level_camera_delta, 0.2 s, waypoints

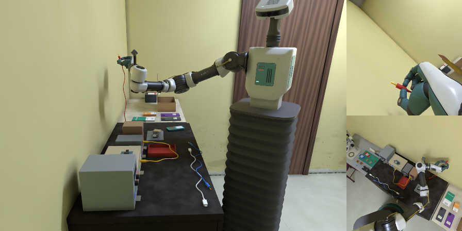R -304 91 1354, -91 -8 42, 42 -26 87, 0, tips 18 35 106, 19 55 108, 7 44 65, -10 42 58, -21 41 53. Base. Camera 538, 0 30 96, 100 -1 0

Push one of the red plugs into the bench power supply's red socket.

R519456468502497504501t500503499i501496498m500500500r500500500l500500500
